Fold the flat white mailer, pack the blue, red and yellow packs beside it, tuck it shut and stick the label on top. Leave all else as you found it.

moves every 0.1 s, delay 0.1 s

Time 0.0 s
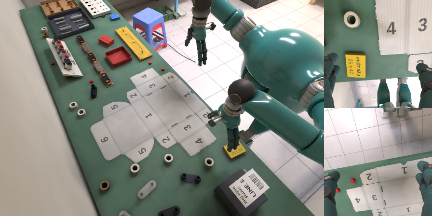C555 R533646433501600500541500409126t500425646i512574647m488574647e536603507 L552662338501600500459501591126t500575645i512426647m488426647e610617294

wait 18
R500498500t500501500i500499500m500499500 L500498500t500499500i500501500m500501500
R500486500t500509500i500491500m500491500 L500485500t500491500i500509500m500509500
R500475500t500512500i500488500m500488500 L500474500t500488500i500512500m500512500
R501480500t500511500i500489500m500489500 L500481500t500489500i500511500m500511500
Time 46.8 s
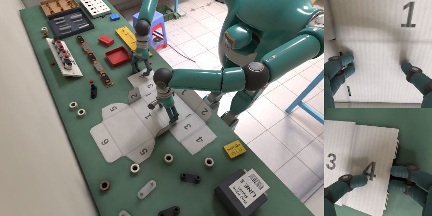C555 R467685437488592462430519569032t500476630i512526631m488524631e495607527 L501682373508600503445502583080t500548646i512452647m488452647e569613361

R500500491497518500500i500490497m500499501
R500494493495512496500 Lt500502500
R500488495491505494500i500491497m500497500
R501484495489499492500i500490497m500495499
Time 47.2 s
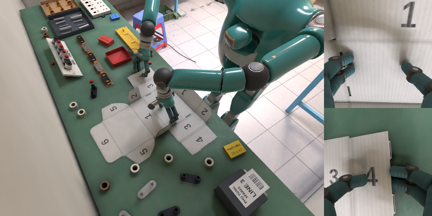C555 R466683436481590460447525581032t500476630i512524631m488526633e496607529 L501682373508600503445502583080t500549646i512452646m488452647e569613361

R503484494490496490500i500492497m500496498 Lt500502500i500505502
R503483492494495490500m500498498
R504483490498494490500m500500499
R506482488502495489500
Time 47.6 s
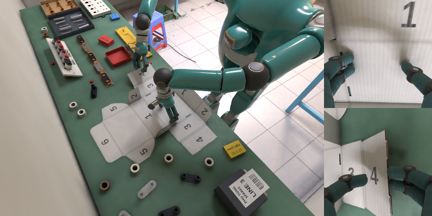C555 R467675435494586450448540575028t500476630i512520629m488522631e497605531 L501682373508600503445502584080t500549645i512452646m488452647e569613361

R507481486504496489500i500496499 Lt500502500
R510480483505494489500i500497500
R511479480506493489500i500499501
R513479478505494490500i500500501
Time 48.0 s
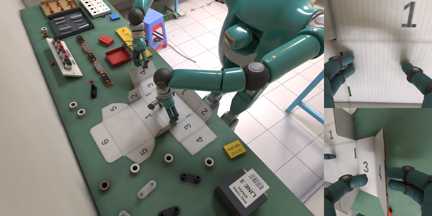C555 R471666430512589455449544574028t500476630i512519628m488523631e494604522 L501682373508600503445502584080t500549645i512452646m488452647e569613361

R514480477504495491500i500501501e494493472
R515482476502495492500i500501501e495493474
R516484474501495494500i500501501
R517488475500497496500i500501501
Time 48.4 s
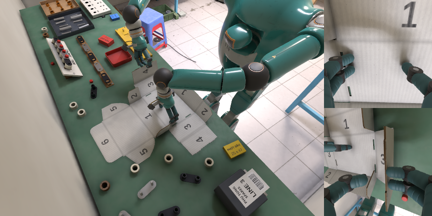C555 R479657420526588461448547572029t500476630i512520630m488523631e492601511 L501682373508600503445502584080t500549645i512452646m488452647e569613361

R514492478i500502501 Lt500501500i500504503
R508502486506500504500
R502510494512500508500
R499509498509500506500i500501501
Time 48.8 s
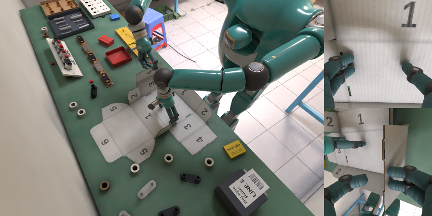C555 R484655413525591467446541574030t500476630i512522630m488523631e491599503 L501682373508600502445502584080t500549645i512452646m488452647e569613361

R498505499i500501501
hold
hold
hold
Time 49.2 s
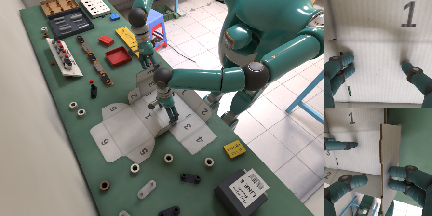C555 R484657414521594472445535576030t500476630i512523631m488523631e491598502 L501682373508600502445503584080t500549645i512452647m488452647e569613361

R498504500503500502500t500505500i500499500 Li500504502
R497505502506500504500
R497505502507500505500t500505500i500499499 Lt500501501
R496506502508500505500
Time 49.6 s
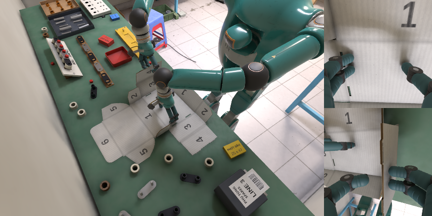C555 R483658415517596477443529577026t500480629i512523631m488523631e491597500 L501682373508600502445502584080t500549645i512452646m488452647e569613361

R497506501508500505500t500502500
R497506502507500504500t500502500
R496506502507500505500t500502500
R496505502507500505500t500502500
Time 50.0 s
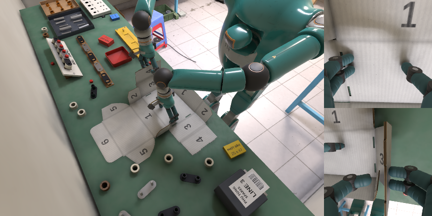C555 R482660416510599488442516580024t500482630i512523630m488523631e492595496 L501682373508600503445502584080t500549646i512452646m488452647e569613361

R497503500t500502500
R498502500t500502500
Lt500501500
R498502499t500502500
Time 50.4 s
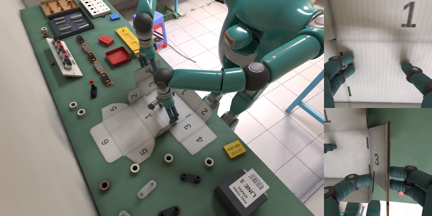C555 R481660417506600492441510580021t500484630i512523630m488523631e492595495 L501682373508600503445502584080t500549646i512452646m488452647e569613361

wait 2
Rt500501500
Rt500501500
hold
Rt500497500
R498502499t500501497i500496499m500496498
Rt500507494i500491497m500490496
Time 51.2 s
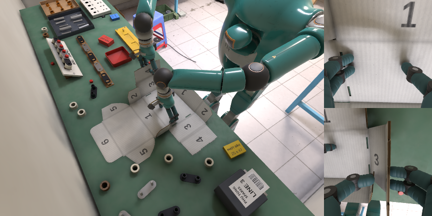C555 R481660417506600492441510580020t500485629i512523630m488523631e492595495 L501682373508600503445502584080t500549646i512452646m488452647e569613361

Rt500514490i500486494m500486493 Lt500502500
Rt500513492i500487494m500487494
Rt500510495i500490496m500490496
Rt500507498i500492497m500492498
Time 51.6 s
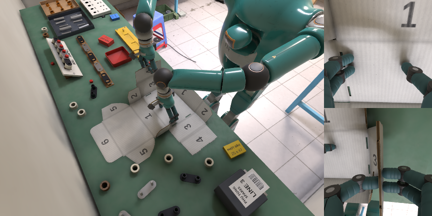C555 R481661417506600492441510580000t500496622i512513627m488513626e492595495 L501682373508600503445502584080t500549646i512452646m488452647e569613361

Rt500508498i500491497m500491497
Rt500509497i500489496m500489496
Rt500509496i500488495m500488495
Rt500510495i500487494m500487494
Rt500510494m500486493 Lt500501499
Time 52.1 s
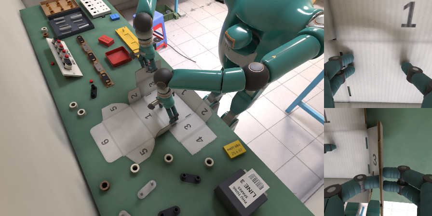C555 R481660418506600492441509581000t500497625i512513629m488513629e492595495 L501682373508600503445502584080t500549646i512452646m488452647e569613361

Ri500486493
hold
hold
R510499483504499502500 Lt500501501
R520495470507499505500
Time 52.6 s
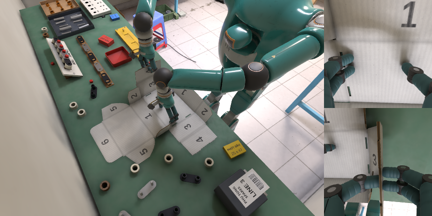C555 R481660417505600493442508581000t500497625i512513629m488513629e492594492 L501682373508600502445503584080t500549644i512452646m488452647e569613362

R522497467505499504500
R519504472
R516508476500500499500
R513510479
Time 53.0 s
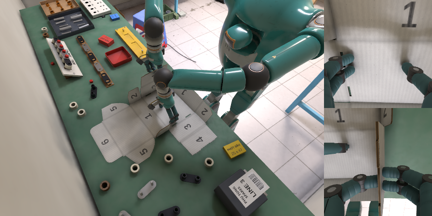C555 R490658405500600500441500581000t500496625i512513629m488513629e495593479 L501682373508600503445502584080t500549645i512452646m488452647e569613361

R509510485t500511492
hold
R494502507
R485498519499500498500e494495522 L503516501
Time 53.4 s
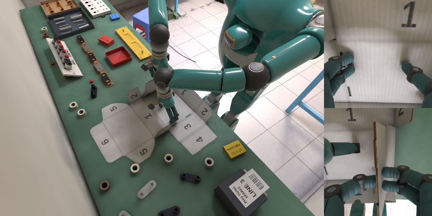C555 R493659401500600500441500581000t500496626i512513629m488512629e495593477 L501682373508600503445502584080t500549645i512452646m488452647e569613361

R478498529494500494500 L503507501
R474502533488499490500 L503497501503500500500
R474508534482499487500 L501486501502500500500
R477513532479500485500 L500477500t500499500i500501500
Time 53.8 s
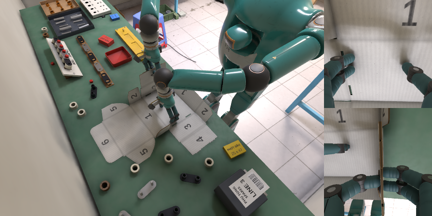C555 R484657413510599487441516579000t500496625i512512629m488512629e491595498 L502680373508600503445502584079t500550645i512455648m488452647e570611359

R480516528480500484500 L500475500500500500500i500498499
R484517523482500486500 L500479499i500497498
R491513513488500491500 L500488500500500500500
R497507505 Li500498499
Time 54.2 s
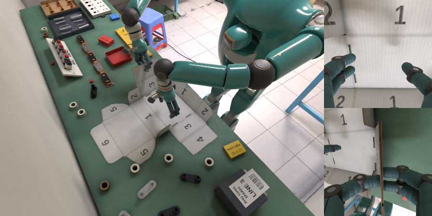C555 R476662423529587461449549571000t500496625i512512629m488512629e492605514 L501669373508600503445502584079t500549645i512454647m488452647e570606358

hold
L501504499
hold
hold
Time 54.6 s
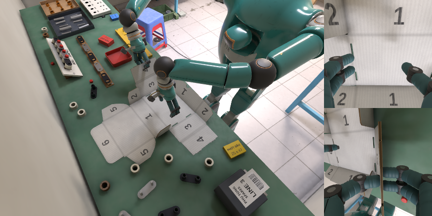C555 R476662423530586459449551570000t500496626i512512629m488512629e492605514 L502669373507600503445502584080t500549645i512452647m488452647e570606358

R501504501 L500504500
R502505501 L500506500
R502505501
R501504501
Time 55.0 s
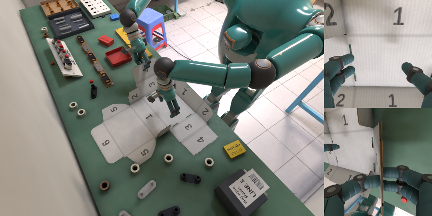C555 R477663423530586459449551570000t500496625i512512629m488512629e492605515 L501670373508600503445502584080t500549645i512452647m488452647e570606358

hold
hold
Rt500509493i500490494m500490494 L504498499500497500500t500496500i500503500m500503500
R500502500501500501500t500504498i500496498m500496498 L509494497501493501500t500490493i500512489m500511490
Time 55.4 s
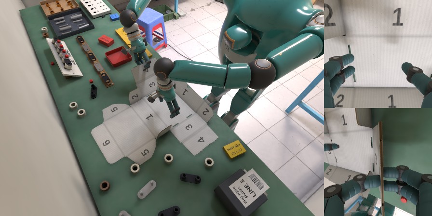C555 R477663424531586459450551570000t500496625i512512629m488512629e492605515 L502670373507600503444502583079t500549645i512453647m488453647e571606357

R498497502504500503500t500499500i500501500m500501500 L518489493501485503500t500488489m500512489
R497490505507499505500t500498500i500502500m500502500 L527487491501477504500t500490488i500513486m500513485
R496481505512499510500t500497500i500503500m500503500 L534485489500472504500t500490490i500511492m500511491
R499476502517500515500t500496501i500504500m500504500 L536485488501469504500t500492494i500511495m500510495
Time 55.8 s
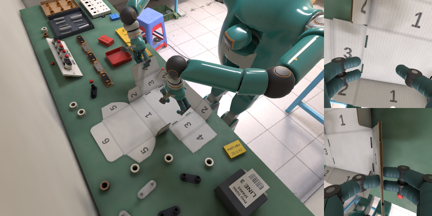C555 R475659426523592469445539574003t500494626i512514630m488514629e492600513 L513664369500600504421498562048t500534633i512469632m488469632e583603343

R508476489516501518500t500484502i500511500m500511500 L536485488501468504500t500495496m500508498
R519480476513502519500t500476504i500519503m500519504 L535487489501469504500t500497498
R526487466509501517500t500475508i500525515m500525516e502479459 L534493494500469505500t500497500
R529495460506501513500t500476515i500523515m500526516e504485455 L533499500500469505500t500505503m500501500
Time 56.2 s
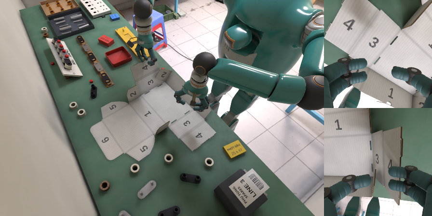C555 R481650417496599488440507580041t500473630i512532635m488532636e492589500 L528658365490600502402490519035t500528629i512476631m488477630e600598331

R530504458502501508500t500478515i500514510m500517511 L532506506500469506500t500496500
R528512461500500504500i500507504m500507503 L530511511500469506500
R523522467499500503500i500503502m500501501 L531514514499469506500
R518531475498500502500 L529514514499470506500
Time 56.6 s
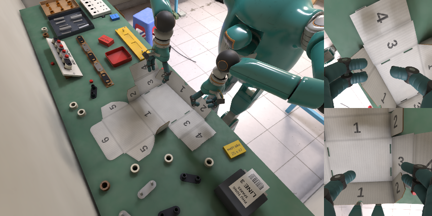C555 R493654401487599490440500580079t500451646i512547646m488548646e495589482 L541662369481598493406480474031t500525629i512476631m488477630e610599327

R513541483498500501500 L525517512500473506500t500499500
R508544489498500501500 L518519508500478505500
R505540494 L509524503500485502500
R503533497499500501500 L499527498500493501500e496514502
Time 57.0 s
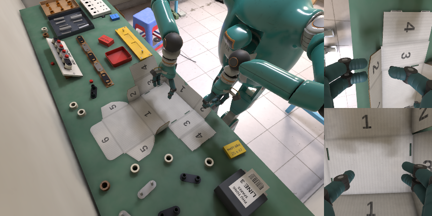C555 R498672395485598488440501580080t500451646i512548647m488548647e495599475 L549670372477596485421473445031t500524629i512476631m488477630e612604326

R501528499 L492527494
R501524500 L490525492500499500500
R500517500 L491518494
R500511500 L493510495
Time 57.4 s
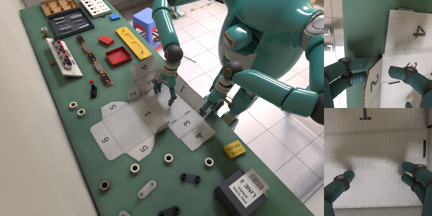C555 R498682395484598487441501580080t500451646i512548647m488548647e496605474 L546680369478596485422473443031t500524629i512476631m488477630e610610327

L496504498
hold
L500501500
R500504501
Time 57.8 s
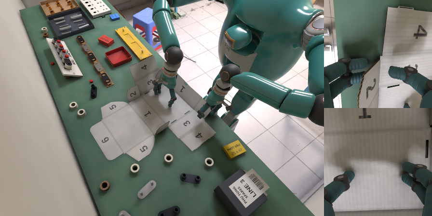C555 R498682395483598488440500580080t500451646i512548647m488548646e496605474 L545682369477596485422473443031t500524629i512476631m488477630e610610327

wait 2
L499499499
Rm500499501 L499497499
L499497500
L499498500
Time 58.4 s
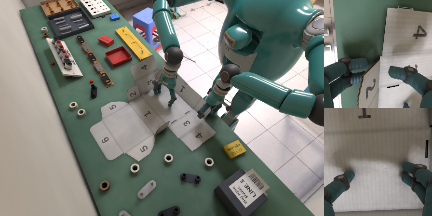C555 R498682395483598488440500580080t500451645i512548647m488548646e496605474 L545681368477596485422473443031t500524629i512476631m488477630e610610327

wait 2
Rm500499502
R500506501
R500509501
R500512501
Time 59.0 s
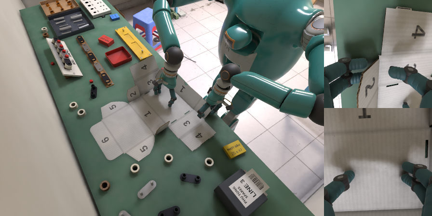C555 R498682395483598488440499580080t500451645i512548647m488548647e496605473 L545680369477596485422472443031t500524629i512476631m488477630e610610327

R500514501
R500515501
hold
hold
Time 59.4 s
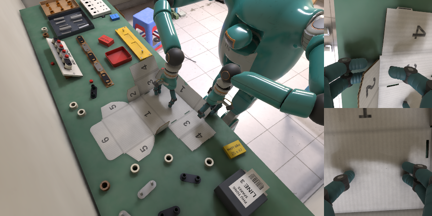C555 R498683394482598490441498580080t500451645i512548647m488550646e497605472 L545681369477596485422473443031t500524629i512476631m488477630e610610327

hold
Rm500497502 L490495505501501498500
R499515503m500496503 L481490508502504496500
R499516503t500499500 L478489504503512495500
L480491497503519495500
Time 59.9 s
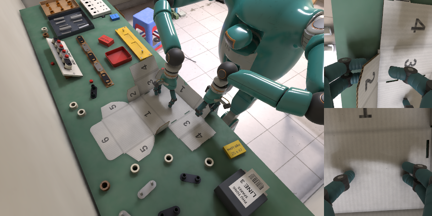C555 R498683394482598490440498580080t500451645i512548647m488549646e497605472 L540678371481597488419477447031t500524629i512476631m488476631e605609329

Rm500496503 L482493494503523495500
L483495497502525494500
Rm500495503 L483495500501525494500i500501500
L483496502501525494500m500502499
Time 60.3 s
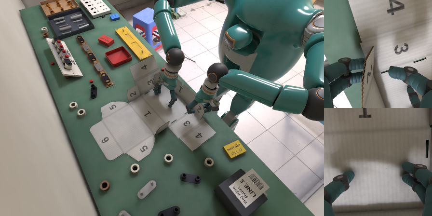C555 R498683394482598490441497580081t500451645i512548647m488549646e497605472 L534676370487599498403487477031t500524629i512476631m488476631e601607331

L484496504500525493500m500503499
Rm500495503 L484497506499525493500
L485498508499525495500
Rm500494504 L486498509499525497500m500504498
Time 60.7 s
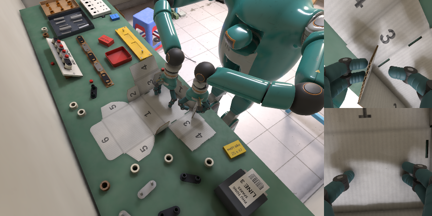C555 R498683394482598490441497580081t500451645i512548647m488549646e497605472 L528675372497600501401497515031t500524629i512477631m488475631e592607336

Rt500500501 L488498511499525498500
L489498512499525499500m500504498
Rm500494503 L490499514499525500500
L491500516500525501500
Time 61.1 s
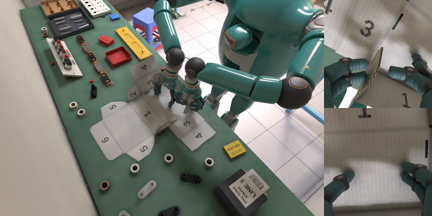C555 R498682395481598490441497580081t500450646i512548647m488548647e497605472 L524673377500600500413500550029t500523629i512477631m488477631e586606340

L493502517500524500500m500503499
Rt500501499 L494503517499523499500t500503501
Rm500497502 L496502517499523500500
L498501515500522500500
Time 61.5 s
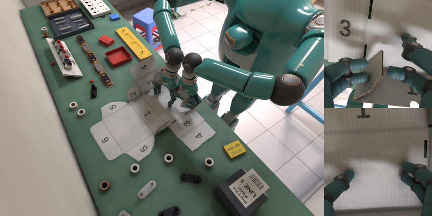C555 R498682395482598490441497580080t500451646i512548647m488548647e497605472 L522674384499600501437499578029t500524630i512477631m488478630e583607343

L500502512500518500500
L500502507500511500500t500499500
R500517502 L498501495500493500500
L497499483500475499500m500501500e505495495
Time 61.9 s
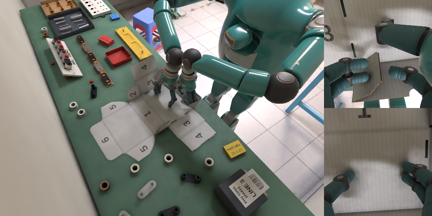C555 R498683394482598490441497580080t500451645i512548647m488549646e497605472 L522674388499600501454499589030t500525630i512477631m488478630e582607344

Rm500495503 L499498476500466499500
L501499476501466499500m500500501
R500518502 L500500482500477500500m500499501
L497499492501490500500
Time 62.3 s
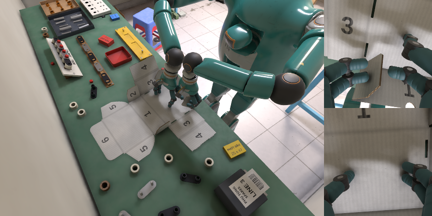C555 R498683394483598491442497581080t500451645i512548647m488548646e497605471 L523674380500600500420500560028t500523630i512477631m488479630e586606341

Rm500495503 Lt500502500m500499500
L496501498
L496500498
L497495498
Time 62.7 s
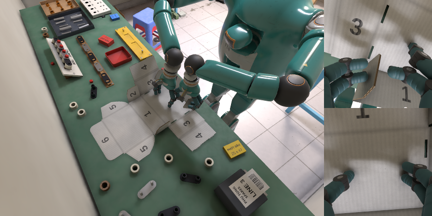C555 R497683394483598491442497581080t500451645i512548647m488548646e497605472 L523673379499600501418498557029t500523630i512477631m488477631e586606340

L498487496t500502499
Rt500500501 L500478493500500499500
L503472488501503500500
L507479477503506502500t500501500
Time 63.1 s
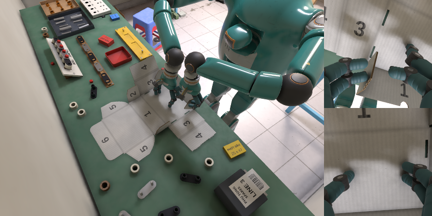C555 R498683394482598490441497581080t500451646i512548647m488549647e497605472 L523666377499600501418498557030t500525629i512477631m488477631e589601338

R500517502t500499500 L510490466504510504500t500500501
R500510503497498497500 L513501457506513506500t500499501
R500504503497497497500 L514507453506514507500
R499500505m500495502 L516512454506513506500t500499500
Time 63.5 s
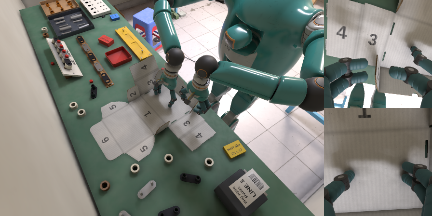C555 R498682395483598490440497580080t500451646i512548647m488547647e496605473 L529663362492599509429488569030t500525630i512477631m488477631e604602329

R497499507 L517516458505511505500
R494500510m500498500 L517523465503508504500
R491501511m500501499 L516529471501504502500
R493505509m500504498 L513532479
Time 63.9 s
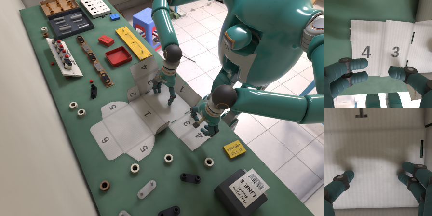C555 R496681398484598487439500579078t500450646i512548647m488543649e494604478 L536670345487598517441479578030t500524630i512477631m488477631e618607324

R497508505t500501500 L509530488
R499509502m500504499 L505526495
R500510502m500505500 L502521499
R500510502m500506500 L500516501
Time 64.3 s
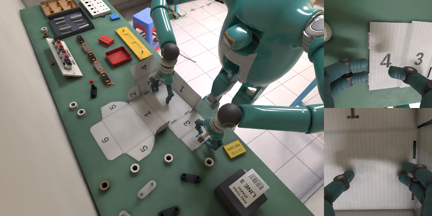C555 R495682399484598487439501579078t500451646i512548647m488544646e494605479 L539681340487598517441478578030t500524630i512477631m488477631e620611324

Rm500507500 L499510501
hold
R500509502m500508501 L499502500
Rm500509501
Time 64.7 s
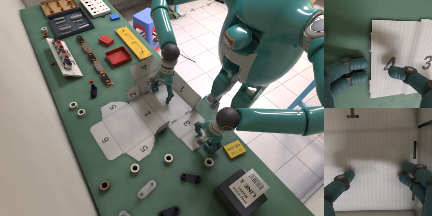C555 R495682399484598487439500579078t500451646i512548647m488544645e494605479 L539684340487598517441479578030t500524630i512477631m488477631e619612324

Rm500509502
Rm500510502
Rm500511502
L499502500
Rm500512501
hold
